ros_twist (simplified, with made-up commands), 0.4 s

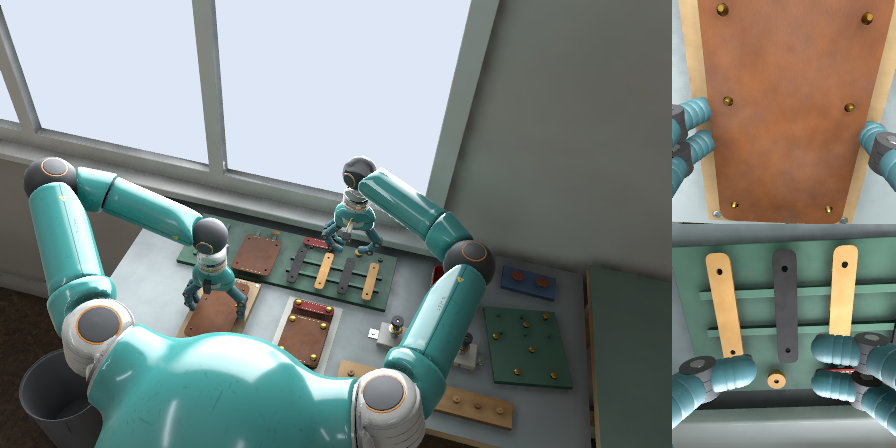R 575 -86 109, -1 0 -100, 0 100 0, 31, tips 0 -25 130, 12 23 131, -12 23 130. L 385 172 38, 1 1 -100, 0 -100 -1, 91, tips 0 56 145, 12 -52 147, -12 -52 147. Base. Camera -372 -207 1158, 69 12 -71, 23 -97 7

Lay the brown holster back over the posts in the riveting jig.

right_twist: {linear: {x: 0.000, y: 0.000, z: 0.000}, angular: {x: 0.00, y: 0.00, z: 0.00}}
right_gripper: {position: 0.030}
right_thumb: {thumb_x: 0.000, thumb_y: 0.000, thumb_z: 0.000}
right_index: {index_x: 0.000, index_y: 0.000, index_z: 0.000}
right_middle: {middle_x: 0.000, middle_y: 0.000, middle_z: 0.000}
left_twist: {linear: {x: 0.000, y: 0.000, z: -0.009}, angular: {x: 0.00, y: 0.00, z: 0.00}}
left_gripper: {position: 0.076}
left_thumb: {thumb_x: 0.000, thumb_y: 0.000, thumb_z: 0.000}
left_index: {index_x: 0.000, index_y: 0.000, index_z: 0.000}
left_middle: {middle_x: 0.000, middle_y: 0.000, middle_z: 0.000}
cmd_vel: {linear: {x: 0.000, y: 0.000}, angular: {z: 0.000}}
